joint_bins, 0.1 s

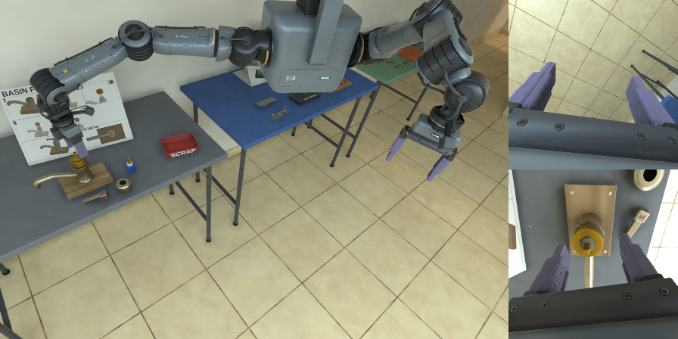R joints 48 97 -82 45 -72 27 92, 119 -840 184, -5 5 -100, 78 63 -1, 66. L joints 131 -2 -136 54 -75 62 -84, 601 81 494, 0 -9 -100, -68 -73 6, 94. Torso joints 646. Base. Camera 1046 -469 993, -67 22 -71, 20 97 11

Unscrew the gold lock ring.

132 124 113 125 142 135 163 179 128 128 128 128 128 128 128 255 128 128 128 128
